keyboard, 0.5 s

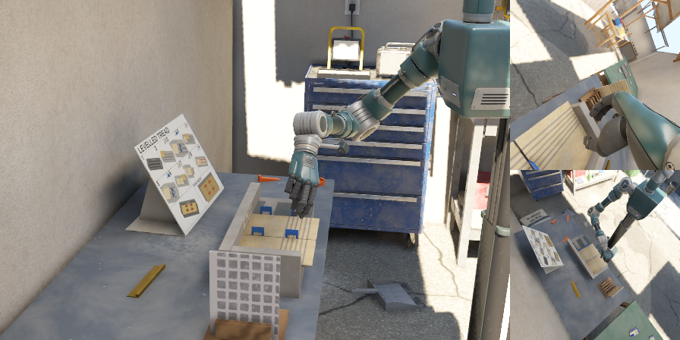R 114 612 1508, -33 94 -8, 15 -3 -99, 36, tips 15 21 125, 24 72 125, 6 72 126, -10 40 66, -21 39 60. Base. Camera 809, 0 32 95, 100 -1 0

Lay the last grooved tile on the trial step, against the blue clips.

> d1 s2 B 6 104 -6.4
